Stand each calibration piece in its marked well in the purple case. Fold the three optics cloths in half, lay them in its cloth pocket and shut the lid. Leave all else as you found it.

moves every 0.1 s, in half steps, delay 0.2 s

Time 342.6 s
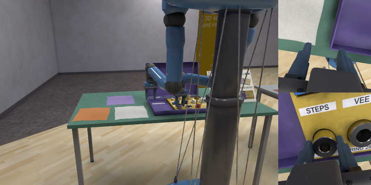C517 R577638615500600500599500513044e639572564 L520619604500600500599500513050e549574531

R502506499
R502506499500498500500
R500506500
R500506500
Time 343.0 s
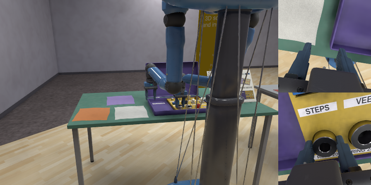C517 R577640615500600500599500513044e639572564 L520619604500600500599500513050e549574531

R500506500
R500506500
R500506500
R502506499
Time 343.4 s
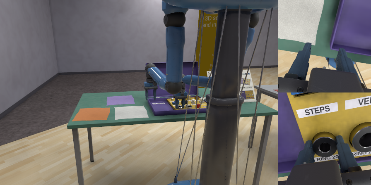C517 R577642615500600500599500514044e638572564 L520619604500600500599500513050e549574531

R500498500
hold
R500498500
hold
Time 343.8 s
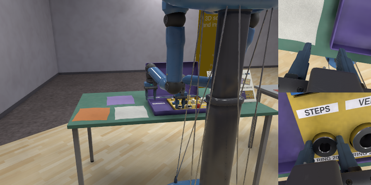C517 R577642615500600500599500514044e638572565 L520619604500600500599500513050e549574531

hold
hold
R502498499500500500510
R500500497500500500508
hold
